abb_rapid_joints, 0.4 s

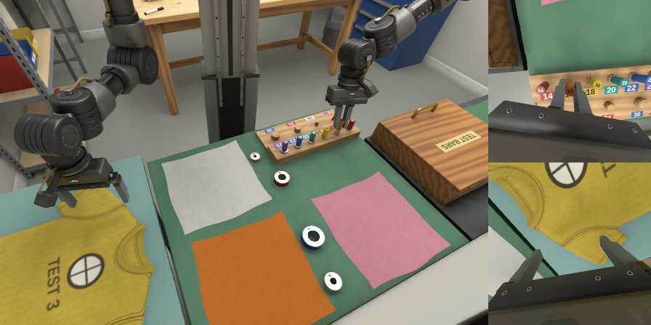R joints 2 0 18 100 -4 -102 -13, 409 -356 879, 0 0 -100, 0 -100 0, 110. L joints -4 62 -73 126 7 -62 75, 197 324 871, 26 0 -97, 0 -100 0, 16. Torso joints 946. Base. Camera 772 -69 1406, -64 10 -76, 12 99 2
T_ROB_R: MoveAbsJ [1.9,-0.3,17.6,100.2,-4.3,-101.9,-13.4], vmax, fine, tool0;
T_ROB_R: g_MoveTo 110.0;
T_ROB_L: MoveAbsJ [-4.0,62.2,-72.7,126.3,7.4,-62.2,75.4], vmax, fine, tool0;
T_ROB_L: g_MoveTo 15.9;
Set_torso [945.5];
Set_base [0.0,0.0,0.0];

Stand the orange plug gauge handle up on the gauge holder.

T_ROB_L: MoveAbsJ [-4.1,61.5,-72.7,124.7,7.5,-61.3,75.1], vmax, fine, tool0;
T_ROB_L: g_MoveTo 10.6;
Set_base [-0.1,0.1,0.0];
